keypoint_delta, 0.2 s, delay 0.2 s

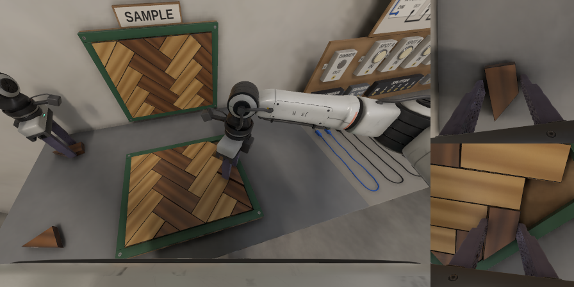R 48 456 254, -4 100 -8, 50 9 86, 48. L -550 472 353, 0 100 0, 51 0 -86, 59. Base. Head 0 52. Camera 499, 0 78 62, 100 0 0

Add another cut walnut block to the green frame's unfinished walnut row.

R501500500491498487506501513 L500500500475500542525500457 B500500500 E500500
